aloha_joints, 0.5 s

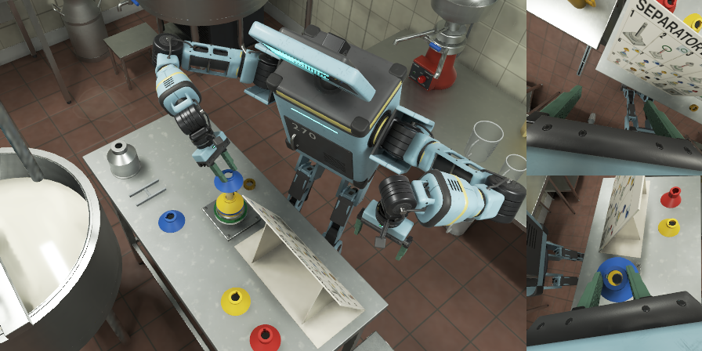R joints 131 57 -104 120 -55 60 -40, 394 -137 242, -6 57 -82, 99 10 -1, 42. L joints 151 68 -105 113 114 -106 46, 380 360 333, 0 0 -100, 0 -100 0, 110. Torso joints 467. Base. Camera 1051 489 1411, -49 -36 -79, -61 79 1
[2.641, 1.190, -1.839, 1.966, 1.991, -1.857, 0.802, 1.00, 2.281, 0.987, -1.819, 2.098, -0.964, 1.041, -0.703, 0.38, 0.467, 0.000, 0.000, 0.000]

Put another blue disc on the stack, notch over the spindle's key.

[2.643, 1.189, -1.838, 1.965, 1.993, -1.859, 0.802, 1.00, 2.209, 0.991, -1.885, 2.116, -1.046, 0.953, -0.734, 0.28, 0.467, 0.000, 0.000, 0.000]
